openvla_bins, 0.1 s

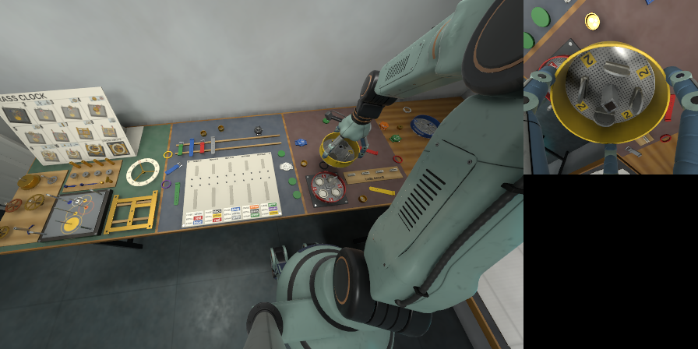R 302 -106 665, 0 44 90, 86 -45 22, 134, tips 0 -75 147, 65 37 148, -65 37 147. Base. Head -6 63. Camera 1510, 0 -46 -89

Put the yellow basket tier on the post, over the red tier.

125 140 118 128 126 124 213 128 128 128 128 128 128 128 128 128 128 128 128 128 128
